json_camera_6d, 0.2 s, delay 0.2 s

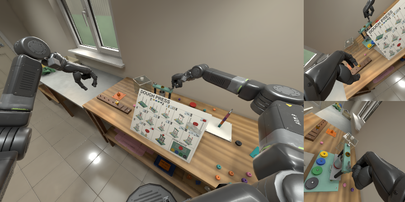R 159 -98 732, -11 63 77, -62 -65 44, 0, tips 21 44 81, 17 50 125, 6 43 74, -10 40 66, -22 38 60. L -323 -78 528, 0 74 68, -64 52 -56, 27, tips 15 -26 125, 24 -68 125, 6 -68 125, -10 -40 66, -21 -39 59. Base. Head -15 42. Camera 638, 0 -74 -68
{"right": {"position": [0.159, -0.098, 0.732], "rotation": [-0.776, 0.427, -0.464, -0.620, -0.646, 0.444], "gripper": 0.000, "thumb": [0.021, 0.044, 0.081], "index": [0.017, 0.050, 0.125], "middle": [0.006, 0.043, 0.074], "ring": [-0.010, 0.040, 0.066], "little": [-0.022, 0.038, 0.060]}, "left": {"position": [-0.323, -0.078, 0.528], "rotation": [0.768, 0.434, -0.471, -0.641, 0.520, -0.565], "gripper": 0.027, "thumb": [0.015, -0.026, 0.125], "index": [0.024, -0.068, 0.125], "middle": [0.006, -0.068, 0.125], "ring": [-0.010, -0.040, 0.066], "little": [-0.021, -0.039, 0.059]}, "base": [0.000, 0.000, 0.000], "head": [-0.261, 0.734]}

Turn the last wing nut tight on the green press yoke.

{"right": {"position": [0.134, -0.108, 0.717], "rotation": [-0.776, 0.427, -0.465, -0.621, -0.647, 0.442], "gripper": 0.000, "thumb": [0.021, 0.044, 0.080], "index": [0.017, 0.045, 0.124], "middle": [0.006, 0.044, 0.074], "ring": [-0.010, 0.040, 0.066], "little": [-0.022, 0.038, 0.060]}, "left": {"position": [-0.323, -0.078, 0.527], "rotation": [0.768, 0.434, -0.471, -0.641, 0.520, -0.565], "gripper": 0.027, "thumb": [0.015, -0.026, 0.125], "index": [0.024, -0.067, 0.125], "middle": [0.006, -0.068, 0.125], "ring": [-0.010, -0.040, 0.066], "little": [-0.022, -0.039, 0.059]}, "base": [0.000, 0.000, 0.000], "head": [-0.261, 0.734]}
